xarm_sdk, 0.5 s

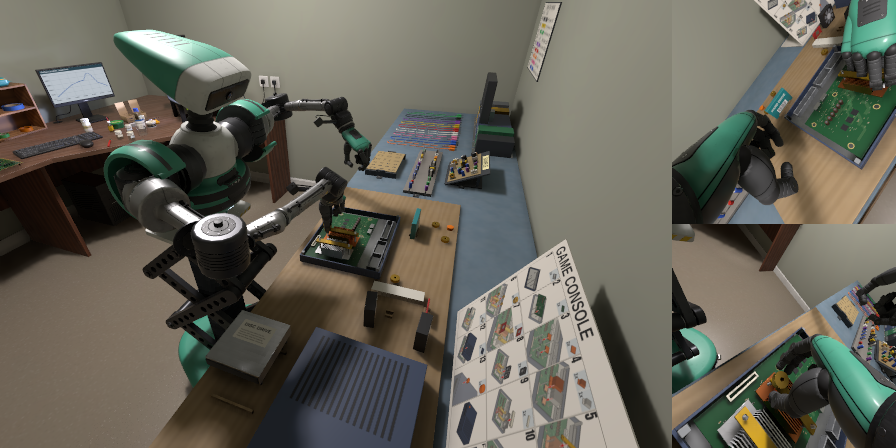R 379 86 78, 0 -1 -100, -36 93 -1, 32, tips 16 23 125, 24 70 126, 7 71 126, -10 40 66, -21 40 58. L 398 319 163, 1 1 -100, -91 42 -1, 13, tips 17 -27 106, 17 -67 108, 6 -43 74, -10 -41 66, -21 -39 60. Base. Camera 698 -702 644, -29 78 -55, 94 34 -1
right.set_servo_cartesian([379.2, 85.8, 78.4, -179.6, 0.1, -158.8])
right.set_gripper_position(283)
right.move_thumb(15.7, 23.3, 124.9)
right.move_index(23.6, 70.0, 125.5)
right.move_middle(6.7, 70.6, 126.0)
right.move_ring(-10.1, 40.1, 66.1)
right.move_little(-21.3, 39.6, 58.5)
left.set_servo_cartesian([398.1, 318.9, 163.0, -179.4, 0.7, -115.0])
left.set_gripper_position(118)
left.move_thumb(16.9, -26.8, 106.4)
left.move_index(17.2, -67.1, 107.8)
left.move_middle(6.4, -43.2, 73.8)
left.move_ring(-10.0, -40.6, 65.6)
left.move_little(-21.2, -39.2, 59.5)
base.move(0.0, 0.0, 0.0)

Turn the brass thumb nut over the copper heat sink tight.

right.set_servo_cartesian([379.5, 87.2, 78.8, -179.9, -0.2, -98.9])
right.set_gripper_position(169)
right.move_thumb(15.2, 30.9, 123.4)
right.move_index(23.6, 63.3, 125.1)
right.move_middle(6.2, 64.4, 124.6)
right.move_ring(-10.2, 40.1, 66.3)
right.move_little(-21.4, 38.6, 59.4)
left.set_servo_cartesian([398.3, 319.3, 162.6, -179.4, 0.7, -115.0])
left.move_thumb(16.8, -26.9, 106.5)
left.move_index(17.1, -66.7, 107.6)
left.move_middle(6.4, -43.6, 73.5)
left.move_ring(-10.1, -40.7, 65.2)
left.move_little(-21.1, -39.6, 59.1)
base.move(0.0, -0.1, 0.0)
